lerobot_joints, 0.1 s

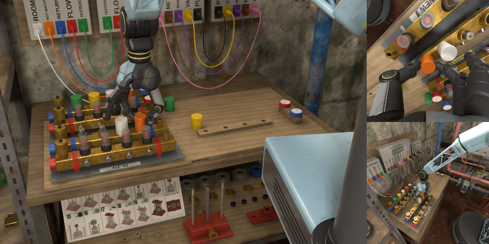R joints -47 53 -19 89 26 39 -46, 681 440 102, 3 5 -100, 47 88 6, 28, tips 0 -27 175, 30 95 176, 0 24 177, -30 100 175. Torso joints 587. Camera -328 396 630, 88 -7 -48, -9 -100 -2
{"j1.pos": -47.4, "j2.pos": 53.1, "j3.pos": -19.0, "j4.pos": 88.7, "j5.pos": 26.4, "j6.pos": 39.5, "j7.pos": -46.3, "grip.pos": 18, "thumb_x.pos": 0.0, "thumb_y.pos": -26.7, "thumb_z.pos": 174.6, "index_x.pos": 30.3, "index_y.pos": 94.9, "index_z.pos": 176.1, "middle_x.pos": 0.0, "middle_y.pos": 24.3, "middle_z.pos": 176.9, "ring_x.pos": -30.3, "ring_y.pos": 99.7, "ring_z.pos": 174.7, "t1.pos": 587.4}

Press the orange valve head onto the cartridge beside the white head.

{"j1.pos": -47.3, "j2.pos": 53.1, "j3.pos": -18.9, "j4.pos": 88.7, "j5.pos": 26.4, "j6.pos": 39.4, "j7.pos": -46.4, "grip.pos": 0, "thumb_x.pos": 0.0, "thumb_y.pos": -9.3, "thumb_z.pos": 168.2, "index_x.pos": 30.3, "index_y.pos": 94.7, "index_z.pos": 176.1, "middle_x.pos": 0.0, "middle_y.pos": -2.2, "middle_z.pos": 165.4, "ring_x.pos": -30.3, "ring_y.pos": 99.4, "ring_z.pos": 174.9, "t1.pos": 588.1}
